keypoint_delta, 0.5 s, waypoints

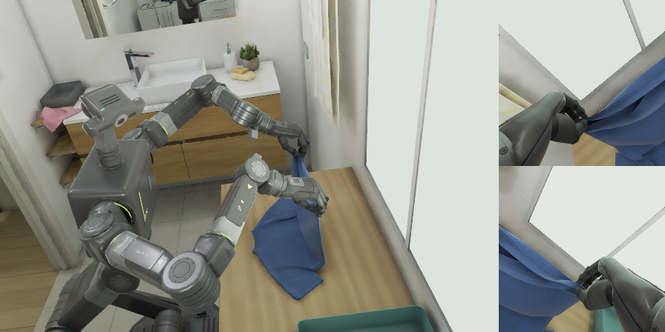R 75 733 859, 27 96 4, 95 -27 14, 0, tips 17 44 122, 21 60 126, 4 59 126, -12 52 122, -28 54 109. L 62 733 1135, 28 96 -1, -96 28 5, 0, tips 17 -48 121, 21 -60 125, 3 -54 123, -12 -54 122, -28 -55 109. Base. Camera 961, -8 55 83, 99 14 0

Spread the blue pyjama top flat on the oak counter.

R557552504489502498481506496t503525487i499480492m500490495r500500500l500499500 L558552503478503500488504500t503480489i498518493m501505498r500500500l500499500 B500500500
